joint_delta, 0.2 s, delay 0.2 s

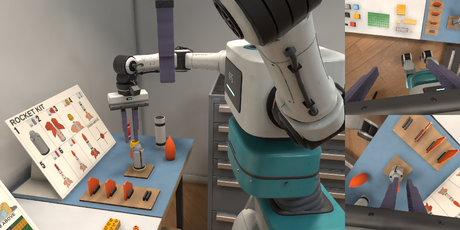R joints 81 52 -78 107 -94 97 -52, 445 -238 139, 0 0 -100, 95 30 0, 22. L joints 144 38 -90 98 -40 114 -109, 301 168 472, 0 0 -100, 0 -100 0, 128. Torso joints 346. Base. Camera 292 736 590, 0 -93 -35, -100 1 -3

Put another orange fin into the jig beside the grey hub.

R488357486468473500770500 B500500500
